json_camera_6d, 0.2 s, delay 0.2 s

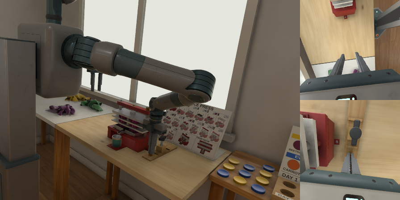R 7 272 1102, -12 97 22, 74 23 -63, 3. L -372 -73 1426, -11 97 22, -63 10 -77, 44. Base. Camera 542, 11 -97 -22
{"right": {"position": [0.007, 0.272, 1.102], "rotation": [0.662, -0.086, 0.745, 0.740, 0.232, -0.631], "gripper": 0.003}, "left": {"position": [-0.372, -0.073, 1.426], "rotation": [0.770, 0.227, -0.597, -0.628, 0.104, -0.771], "gripper": 0.044}, "base": [0.000, 0.000, 0.000]}

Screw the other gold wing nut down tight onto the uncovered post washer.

{"right": {"position": [0.009, 0.256, 1.099], "rotation": [0.661, -0.086, 0.745, 0.741, 0.232, -0.630], "gripper": 0.000}, "left": {"position": [-0.372, -0.073, 1.426], "rotation": [0.770, 0.227, -0.597, -0.628, 0.103, -0.771], "gripper": 0.044}, "base": [0.000, 0.000, 0.000]}
